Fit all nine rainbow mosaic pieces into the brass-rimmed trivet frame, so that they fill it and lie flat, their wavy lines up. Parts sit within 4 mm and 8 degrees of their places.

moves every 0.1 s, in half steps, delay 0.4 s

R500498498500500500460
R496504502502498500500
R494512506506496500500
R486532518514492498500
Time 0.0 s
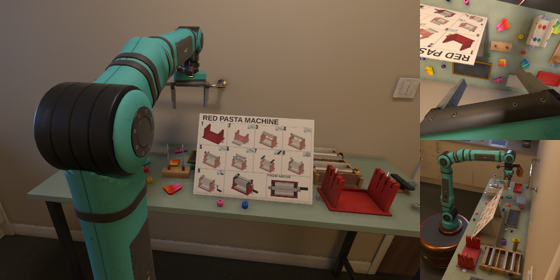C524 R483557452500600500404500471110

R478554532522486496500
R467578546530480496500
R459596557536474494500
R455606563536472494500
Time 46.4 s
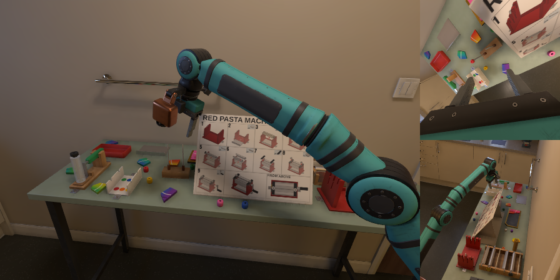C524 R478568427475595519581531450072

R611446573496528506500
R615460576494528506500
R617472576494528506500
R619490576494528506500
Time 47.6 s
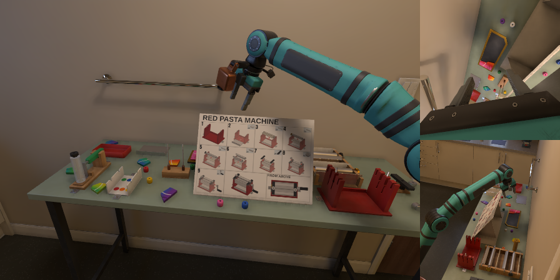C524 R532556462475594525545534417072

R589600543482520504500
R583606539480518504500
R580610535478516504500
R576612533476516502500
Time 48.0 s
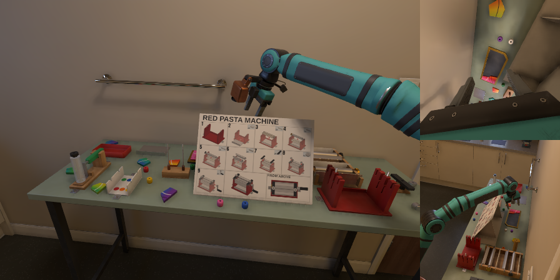C524 R548570471476594523534530411072

R572614529472516502500
R566612527472514500500
R560606523476512500500
R550592517480510500500
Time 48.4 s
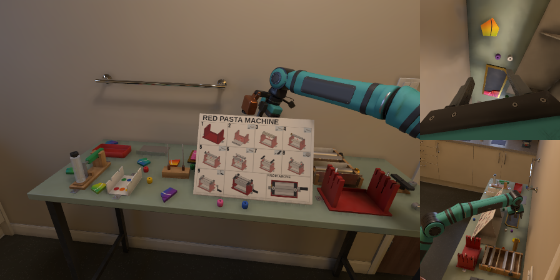C524 R561588478475596514524520405072

R538576513486508500500
R524558506490504500500
R514538504
hold
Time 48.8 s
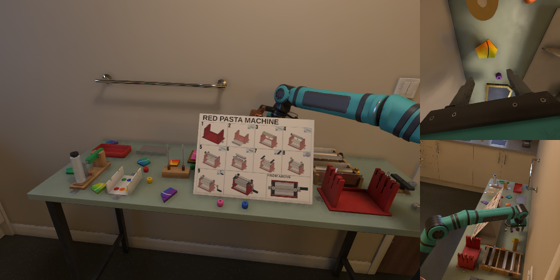C524 R572607483476597502516506401072

hold
hold
R502498498
hold
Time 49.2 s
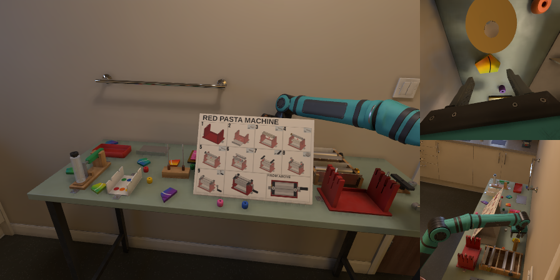C524 R576617484476597497514500401072

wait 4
R502508498
R502520498
R502528498
R500528500500498502500
R500524498
R502518498
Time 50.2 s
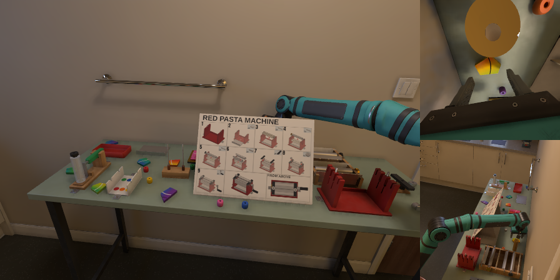C524 R576618484476597497514500401072

R502510498500500500500
hold
hold
hold
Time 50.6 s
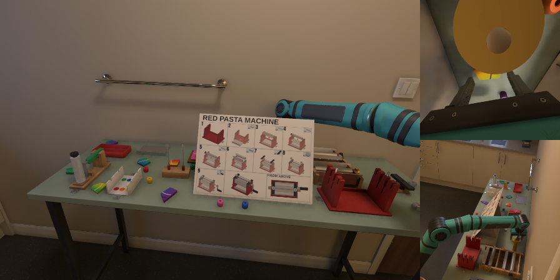C524 R576623484475597496514500401072

hold
R502498498500500500496
hold
R502498498500500500496
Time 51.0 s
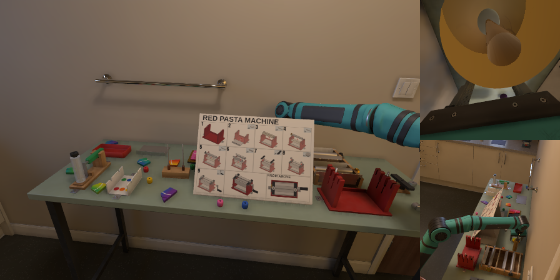C524 R576625484475597496514500401072

hold
R500496500500500500496
hold
R502496500500500500496
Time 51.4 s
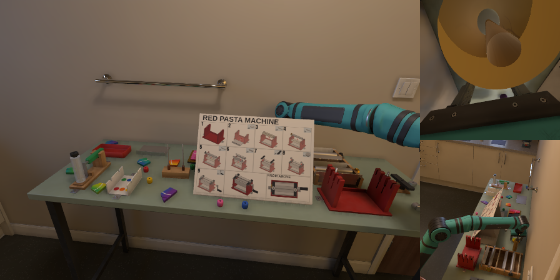C524 R576625484475597496514500401064

R502496498
hold
hold
R502486498
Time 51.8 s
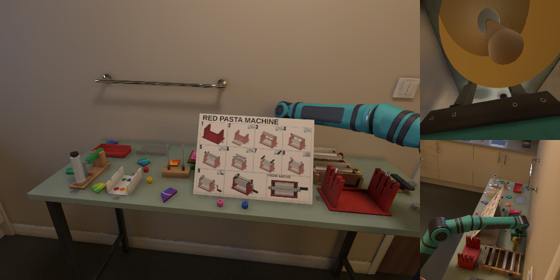C524 R576625484475597496514500401060

R504472498500504500500
R506442494504512498500
R508416488506526498500
R510390476512546498500
R514376468514566498500
R517370462514580500500
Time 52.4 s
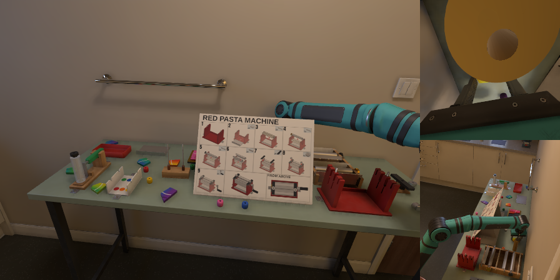C524 R576623484476597496514500401059

R519370460510586502500
R517376456506590506500
R513380454502590508500
R511384452500592510500
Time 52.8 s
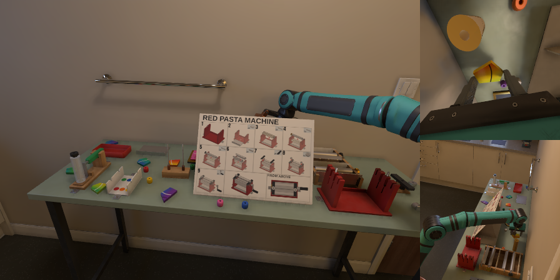C524 R577608481477597506492504400059

R509388450498590510500
R509392448500592510500
R509394448500590508500
R507398450504588506500
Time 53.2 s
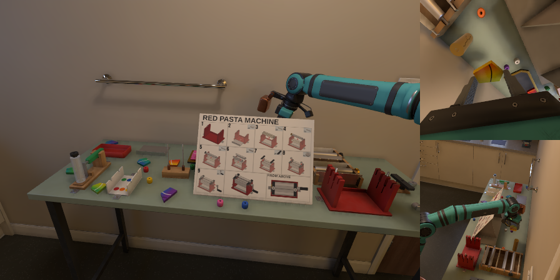C524 R580588474482596521444507417059

R505404454504582504500
R505420460506570504500
R504432466506558504500
R504450474506542502500
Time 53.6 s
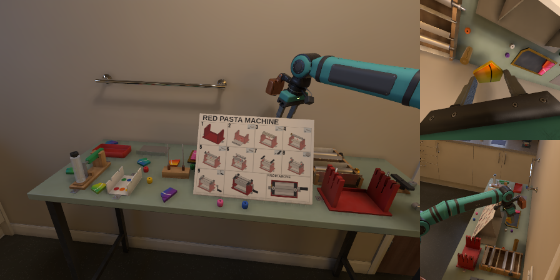C524 R581570466490596528410503457059

R504466482504528502500
R504480490
hold
R504494498500502500500
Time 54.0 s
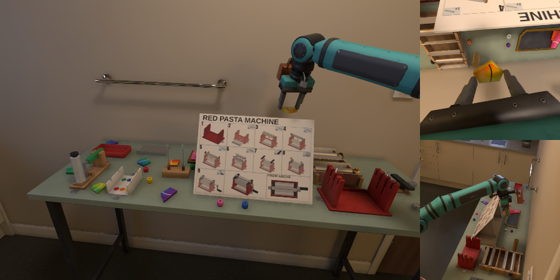C524 R581556460500594533400501498059

hold
hold
hold
B501503500
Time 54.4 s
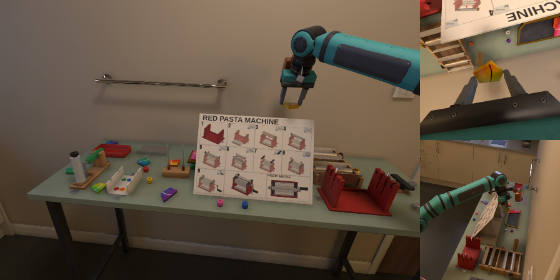C524 R581552457503594534401500510059

B504510500
B508518500
R498500498 B511525500
B513531500
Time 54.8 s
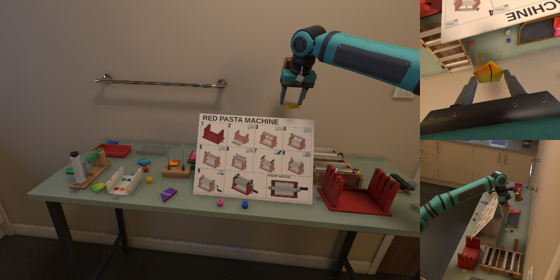C524 R581552457504594534401500511059

B515538500
B518544501
B521550501
B523554501
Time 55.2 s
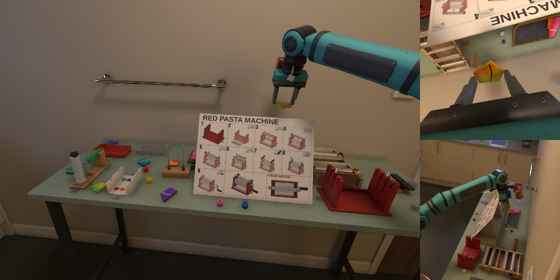C524 R572552459504594534401500511059

B525558500
B526562500
B527565501
B528567501
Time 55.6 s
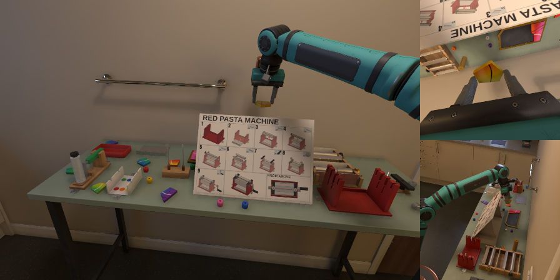C524 R551552460504594534401500511059

B528568501
B528568500
B528568500
B528567501
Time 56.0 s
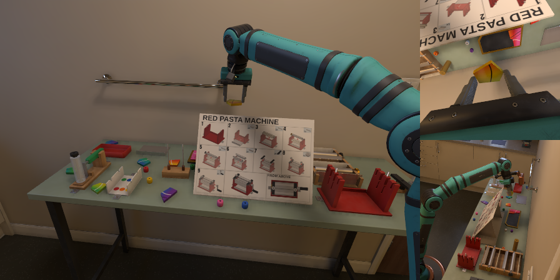C524 R523552463504594534401500510059

B527564501
B526561501
B524558500
B522554500
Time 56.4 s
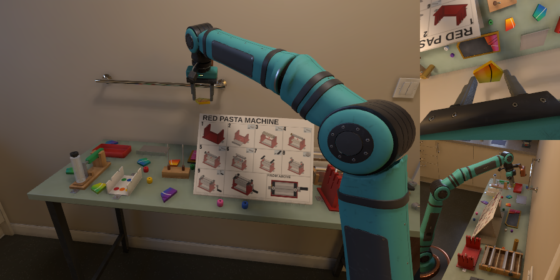C524 R491552466504594534401500510059

B520548501
B518542501
B515536500
B513530500
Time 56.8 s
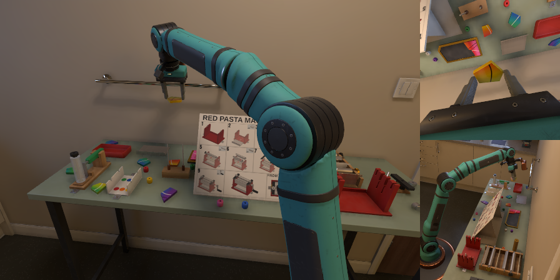C524 R464552468504594534401500510059

B510524500
B507516500
B503508500
hold
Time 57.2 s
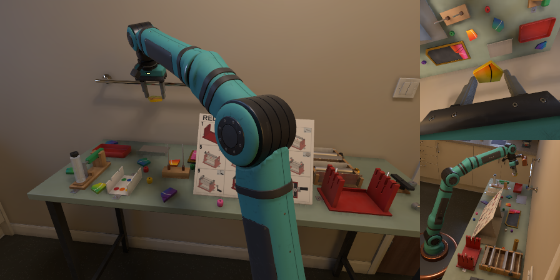C524 R445552470504594534401500510059

hold
hold
hold
hold
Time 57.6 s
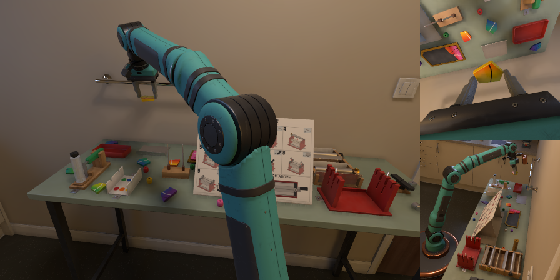C524 R439552471504594534400500510059

hold
hold
hold
R504498498
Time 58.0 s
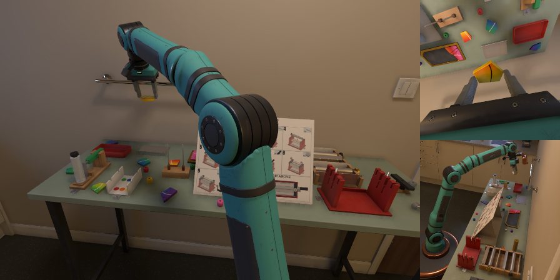C524 R439552470503594534400500510059

R506498498 B500501500
hold
R506496498 B501501500
B501502500
R508496498
R508496498 B501502500
R512496498 B501502500
R510498498 B501503500
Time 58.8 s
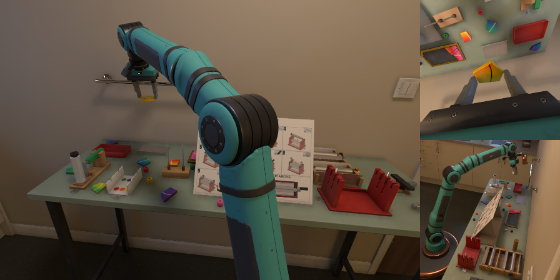C524 R439552470503594534400500510059

R510498498 B501503500
R510496496 B502503500
R512496498 B502504500
R512498498 B502504500
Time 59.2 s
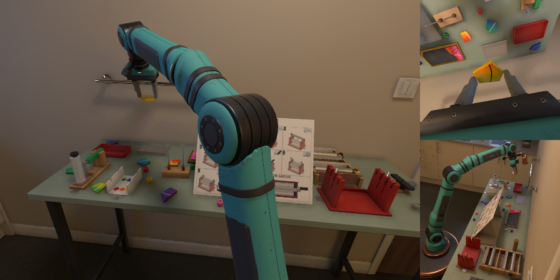C524 R439552471503594534400500510059

R512498496 B501504500
R514498496 B501504500
R516496496 B502505500
R516496498 B502505500
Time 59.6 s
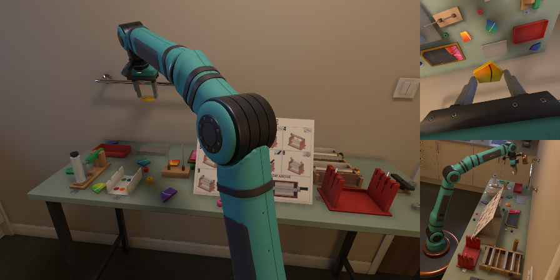C524 R439552471503594534400500510059

R516498498 B502505500
R516496496 B502505500
R518496496 B503506500
R518496496 B503506500
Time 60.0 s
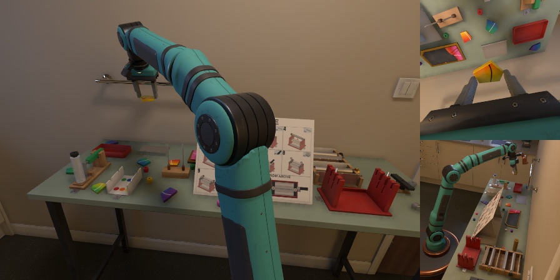C524 R438552470503594534401500510059

R520496496 B502506500
R520496496 B502506500
R520496496 B503507500
R520498498 B503507500
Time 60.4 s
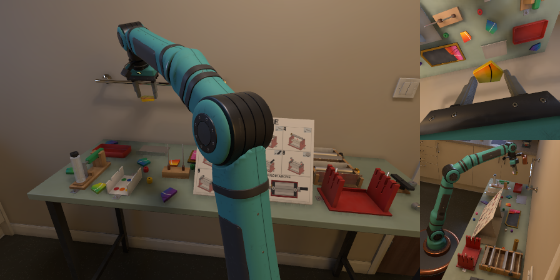C524 R438552470503594534400500510059

R522500498 B503507500
R524496496 B503508500
R524496496 B503508500
R522496496 B503508500
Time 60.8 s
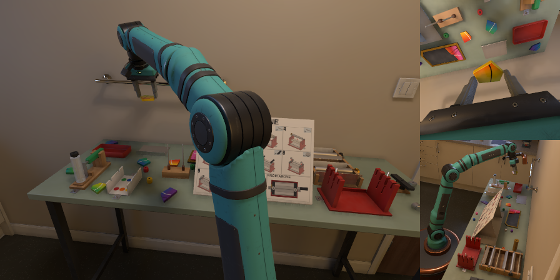C524 R438552470503594534400500510059

R524496496 B503508500
R524498494 B504509500
R526498496 B504509500
R526498496 B504509500
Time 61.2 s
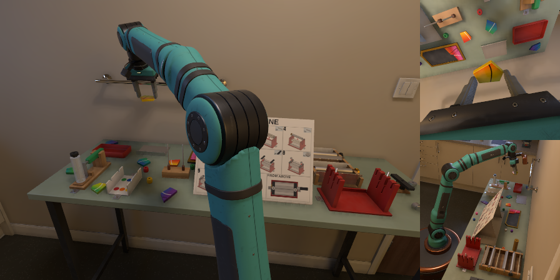C524 R438552470503594534401500510059

R528496496 B503509500
R528496494 B504509500
R528496494 B504510500
R528498496 B504510500
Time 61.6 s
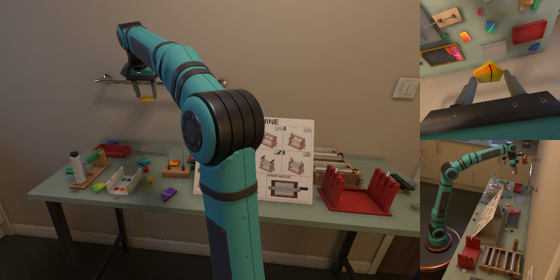C524 R438552470503594534400500510059

R528498496 B504510500
R532496496 B504510500
R532496496 B504511500
R530496494 B505511500
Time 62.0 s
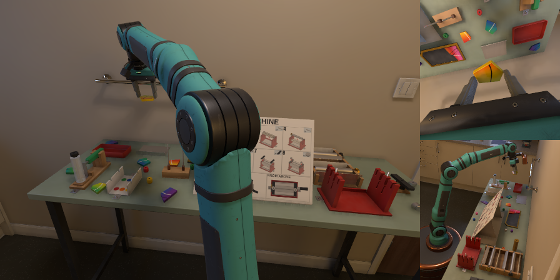C524 R438552470503594534400500510059

R530498494 B505511500
R530498494 B505511500
R534496494 B504512500
R534496494 B504512500
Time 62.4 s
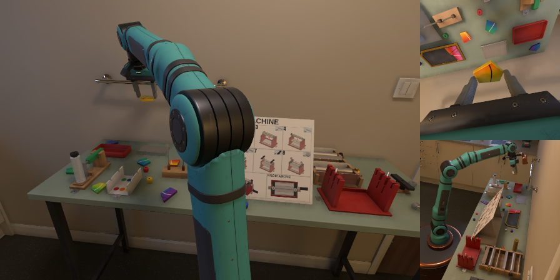C524 R438552470503594534401500510059

R534498496 B505512500
R534498496 B505512500
R534498496 B505512500
R534496492 B505512500
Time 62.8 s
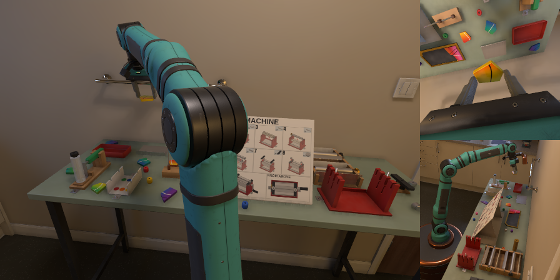C524 R438552470503594534400500510059

R536496492 B505513500
R536498494 B505513500
R536498494 B506513500
R538498497 B506513500
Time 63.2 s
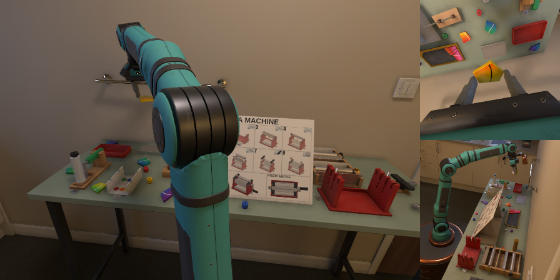C524 R437552470503594534400500510059

R538496497 B506514499
R538496495 B505514500
R538496493 B505514500
R538498495 B506514500
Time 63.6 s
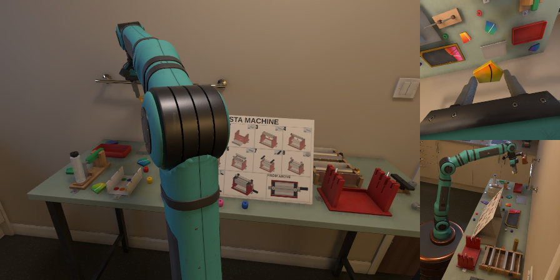C524 R437552470503594534400500510059

R538498495 B506514500
R538498497 B506514500
R540496493 B506514500
R542496493 B506515500
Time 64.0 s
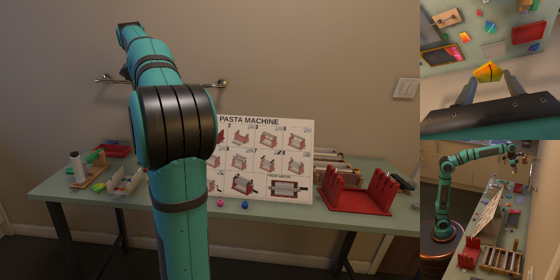C524 R437552470503594534400500510059

R540498493 B506515500
R540498495 B506515500
R542498495 B506515500
R542498495 B506515500
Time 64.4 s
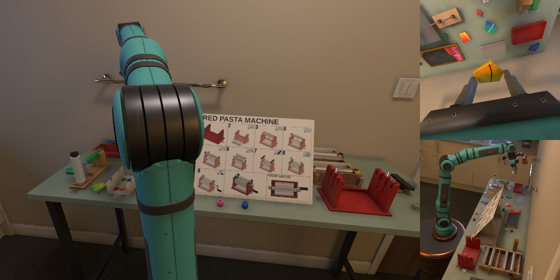C524 R437552470503594534400500510059

R542496493 B506515500
R542496493 B506515500
R542496493 B506516500
R542498495 B507516500
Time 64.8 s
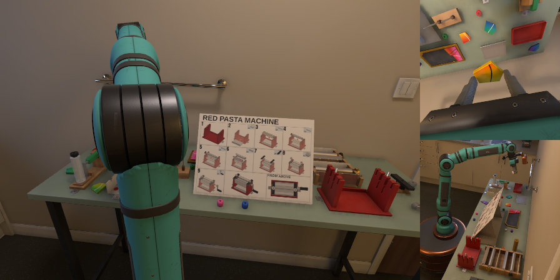C524 R437552470503594534401500510059

R542498495 B507516500
R544498497 B507516500
R544498495 B506516500
R544496493 B506516500
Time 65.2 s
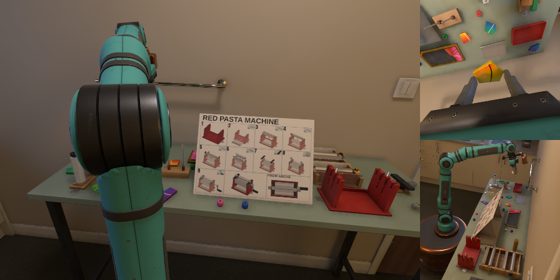C524 R437552470503594534400500510059

R544498493 B507516500
R544496493 B507516499
R544498495 B507516499
R544496493 B506517500
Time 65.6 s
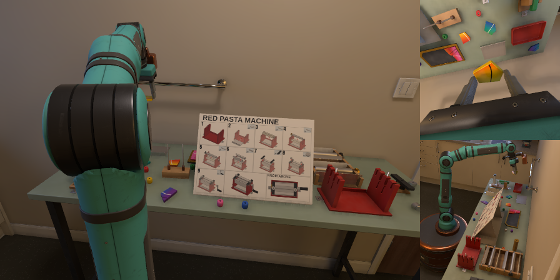C524 R437552470503594534400500510059

R544498493 B507517500
R544498493 B507517500
R546498495 B507517500
R546498493 B506517500
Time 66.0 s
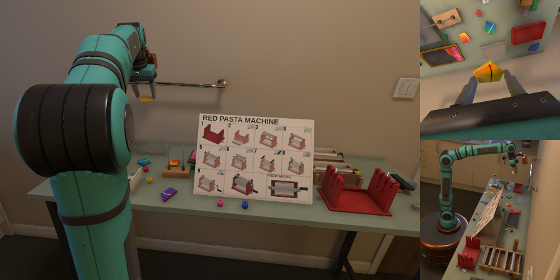C524 R437552470503594534401500510059

R546496493 B507517500
R546498493 B507517500
R544498495 B507517500
R546498493 B507517500
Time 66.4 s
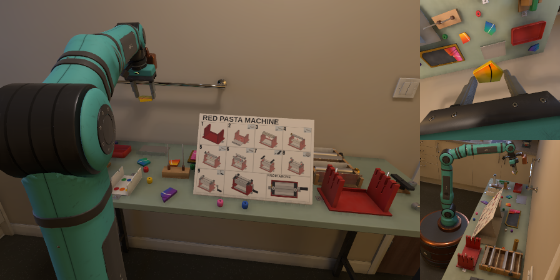C524 R437552470503594534401500510059

R546496491 B507517500
R546496493 B507517500
R544496493 B507517500
R546498493 B507517500
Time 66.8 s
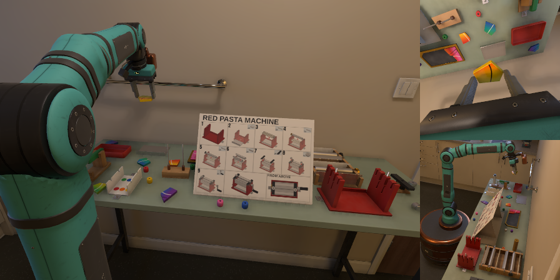C524 R436552470503594534401500510059

R546498493 B507517500
R546498493 B507517500
R546498495 B507517500
R546498493 B507517500
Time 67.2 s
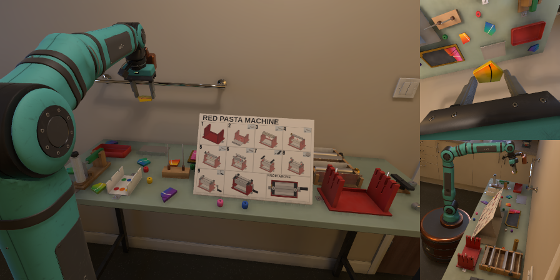C524 R436552469503594534401500510059

R546496493 B507517500
R546496493 B507517500
R546496493 B507518500
R544498495 B507518500
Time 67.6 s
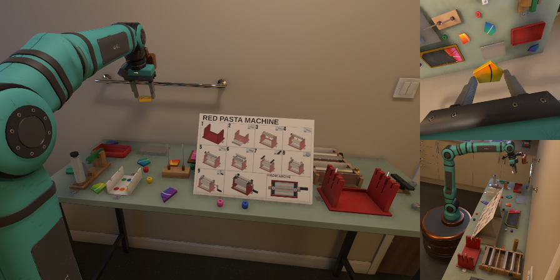C524 R436552469503594534401500510059

R544498493 B507517500
R546498493 B507517500
R548498493 B507517500
R546496493 B507517500
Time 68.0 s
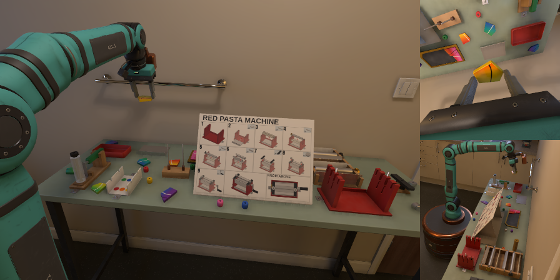C524 R436552469503594534401500510059

R544496493 B507517500
R544498493 B507517500
R544498493 B507517500
R546498493 B507517500
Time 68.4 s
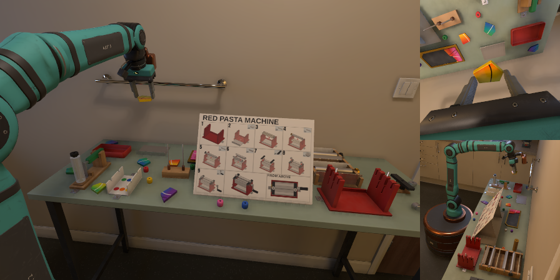C524 R436552469503594534401500510059

R544496493 B507517500
R544496493 B507517500
R544496493 B507517499
R544498493 B506517499
